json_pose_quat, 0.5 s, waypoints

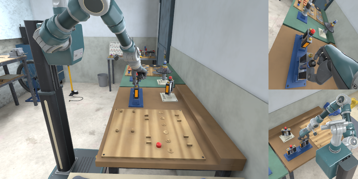R 458 6 116, 1 0 -100, 36 93 0, 15, tips 17 26 107, 17 68 108, 7 43 73, -10 40 63, -21 39 58. Base. Camera 498 -869 440, -6 92 -38, 100 7 1
{"arm": {"position": [0.458, 0.006, 0.116], "rotation": [0.006, 0.182, 0.983, 0.000], "gripper": 0.015, "thumb": [0.017, 0.026, 0.107], "index": [0.017, 0.068, 0.108], "middle": [0.007, 0.043, 0.073], "ring": [-0.010, 0.040, 0.063], "little": [-0.021, 0.039, 0.058]}, "base": [0.000, 0.000, 0.000]}

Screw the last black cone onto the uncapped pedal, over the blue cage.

{"arm": {"position": [0.456, 0.007, 0.117], "rotation": [0.004, 0.093, 0.996, 0.001], "middle": [0.007, 0.043, 0.075], "ring": [-0.010, 0.040, 0.065], "little": [-0.021, 0.039, 0.060]}}
